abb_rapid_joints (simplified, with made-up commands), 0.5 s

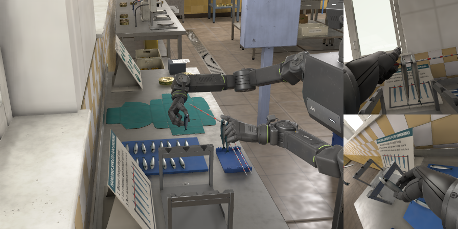R joints 40 58 -31 77 117 -72 18, 535 -293 210, -31 85 -44, 94 19 -29, 13, tips 12 26 105, 20 52 105, 5 52 105, -8 35 47, -18 35 43. L joints 76 45 -96 132 -19 -65 126, 507 13 284, 59 -60 -54, -74 -12 -67, 0, tips 46 -84 65, 19 -39 47, 4 -37 44, -10 -35 39, -24 -38 44. Torso joints 826. Base. Camera 1009 1180 890, -25 -89 -39, -96 28 -2
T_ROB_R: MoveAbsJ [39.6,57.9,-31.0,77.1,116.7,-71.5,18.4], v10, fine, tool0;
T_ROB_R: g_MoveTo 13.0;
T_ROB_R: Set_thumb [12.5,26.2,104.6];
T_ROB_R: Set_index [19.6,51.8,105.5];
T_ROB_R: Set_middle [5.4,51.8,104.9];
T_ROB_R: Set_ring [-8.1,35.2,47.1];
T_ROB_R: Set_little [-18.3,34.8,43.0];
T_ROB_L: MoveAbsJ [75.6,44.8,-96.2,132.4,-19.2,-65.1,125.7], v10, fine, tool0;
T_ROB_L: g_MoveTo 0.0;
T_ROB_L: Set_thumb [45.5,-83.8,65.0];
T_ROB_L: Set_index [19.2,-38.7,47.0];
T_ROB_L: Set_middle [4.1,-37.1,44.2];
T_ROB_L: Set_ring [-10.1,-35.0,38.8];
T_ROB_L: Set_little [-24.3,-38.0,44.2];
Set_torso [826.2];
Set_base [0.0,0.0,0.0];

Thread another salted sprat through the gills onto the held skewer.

T_ROB_R: MoveAbsJ [28.0,49.0,-15.8,76.3,137.2,-65.1,9.0], v150, fine, tool0;
T_ROB_R: g_MoveTo 0.6;
T_ROB_R: Set_thumb [14.1,38.4,101.2];
T_ROB_R: Set_index [19.3,45.0,103.0];
T_ROB_R: Set_middle [4.8,47.6,102.8];
T_ROB_R: Set_ring [-8.2,34.5,47.6];
T_ROB_R: Set_little [-18.0,34.9,42.9];
T_ROB_L: MoveAbsJ [75.6,44.9,-96.2,132.4,-19.2,-65.1,125.7], v10, fine, tool0;
T_ROB_L: Set_thumb [45.5,-83.9,64.9];
T_ROB_L: Set_index [19.3,-39.8,46.3];
T_ROB_L: Set_middle [4.1,-38.2,43.7];
T_ROB_L: Set_ring [-10.2,-36.1,38.4];
T_ROB_L: Set_little [-24.4,-38.3,43.9];
Set_base [0.0,0.1,0.0];
